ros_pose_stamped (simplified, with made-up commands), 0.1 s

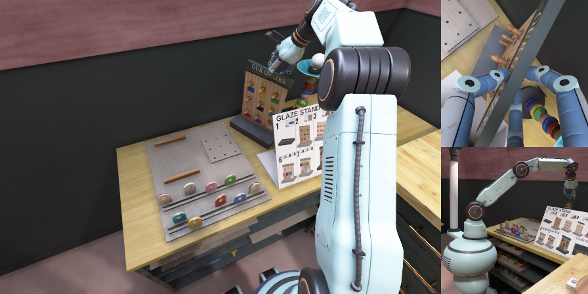R 632 -283 323, 43 18 -89, 40 -92 1, 24, tips 0 -16 149, 18 13 149, -18 13 149. Base. Camera 45 180 697, 61 -25 -75, -38 -92 0
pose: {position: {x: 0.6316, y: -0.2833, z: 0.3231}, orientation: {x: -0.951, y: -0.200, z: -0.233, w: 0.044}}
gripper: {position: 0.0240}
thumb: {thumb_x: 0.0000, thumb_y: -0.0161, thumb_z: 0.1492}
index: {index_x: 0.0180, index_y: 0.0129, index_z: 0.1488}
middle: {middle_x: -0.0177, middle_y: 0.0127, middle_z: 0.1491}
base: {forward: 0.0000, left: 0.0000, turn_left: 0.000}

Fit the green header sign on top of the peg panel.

pose: {position: {x: 0.6346, y: -0.2813, z: 0.3191}, orientation: {x: -0.951, y: -0.200, z: -0.233, w: 0.045}}
gripper: {position: 0.0093}
thumb: {thumb_x: 0.0000, thumb_y: -0.0047, thumb_z: 0.1451}
index: {index_x: 0.0115, index_y: 0.0065, index_z: 0.1461}
middle: {middle_x: -0.0117, middle_y: 0.0053, middle_z: 0.1461}
base: {forward: 0.0000, left: -0.0002, turn_left: 0.000}
